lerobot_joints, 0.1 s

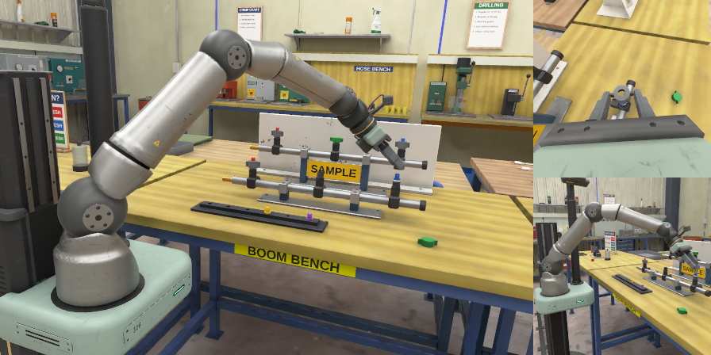R joints -51 37 6 73 -48 39 64, 539 557 159, 67 25 -70, 36 -93 1, 43. Torso joints 426. Base. Camera 559 -529 372, -32 91 -25, 94 34 4
{"j1.pos": -51.4, "j2.pos": 37.4, "j3.pos": 6.3, "j4.pos": 73.3, "j5.pos": -47.9, "j6.pos": 38.9, "j7.pos": 64.2, "grip.pos": 39, "t1.pos": 425.5, "forward.pos": 0.0, "left.pos": 0.0, "turn_left.pos": 0.0}

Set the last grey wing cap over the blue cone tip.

{"j1.pos": -51.9, "j2.pos": 37.4, "j3.pos": 5.5, "j4.pos": 74.1, "j5.pos": -48.7, "j6.pos": 38.1, "j7.pos": 65.8, "grip.pos": 30, "t1.pos": 425.6, "forward.pos": -0.2, "left.pos": 0.0, "turn_left.pos": 0.0}
